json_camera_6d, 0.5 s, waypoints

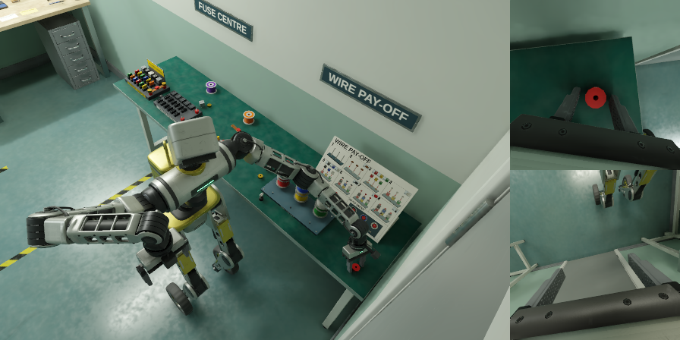R -240 264 912, -4 64 77, 72 -51 47, 110. L 419 401 1382, 11 84 53, -91 30 -29, 51. Base. Camera 1315, 4 -64 -77
{"right": {"position": [-0.240, 0.264, 0.912], "rotation": [-0.695, -0.570, 0.439, 0.718, -0.512, 0.472], "gripper": 0.110}, "left": {"position": [0.419, 0.401, 1.382], "rotation": [0.404, 0.449, -0.797, -0.909, 0.298, -0.293], "gripper": 0.051}, "base": [0.000, 0.000, 0.000]}

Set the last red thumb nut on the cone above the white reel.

{"right": {"position": [-0.240, 0.264, 0.912], "rotation": [-0.695, -0.570, 0.439, 0.718, -0.513, 0.471], "gripper": 0.110}, "left": {"position": [0.419, 0.401, 1.381], "rotation": [0.409, 0.445, -0.797, -0.906, 0.300, -0.297], "gripper": 0.000}, "base": [0.000, 0.000, 0.000]}
